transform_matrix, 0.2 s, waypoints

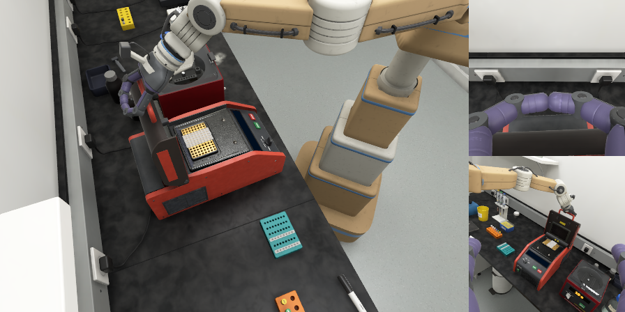R 261 -86 685, 19 96 -19, 97 -15 20, 126, tips 0 -74 146, 0 74 147. L 608 652 396, 54 57 -62, 74 -68 1, 0, tips 0 8 130, 0 -5 130. Camera 202 936 878, 23 -48 -85, -91 -42 -1
right matrix: -0.160 0.969 0.186 0.261 0.225 -0.148 0.963 -0.086 0.961 0.196 -0.194 0.685; gripper: 0.126; thumb: 0.000 -0.074 0.146; index: 0.000 0.074 0.147
left matrix: 0.414 0.736 0.536 0.608 0.464 -0.677 0.571 0.652 0.783 0.012 -0.622 0.396; gripper: 0.000; thumb: 0.000 0.008 0.130; index: 0.000 -0.005 0.130

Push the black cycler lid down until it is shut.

left matrix: 0.431 0.745 0.510 0.580 0.480 -0.668 0.569 0.624 0.764 -0.001 -0.645 0.395; thumb: 0.000 0.007 0.129; index: 0.000 -0.002 0.129
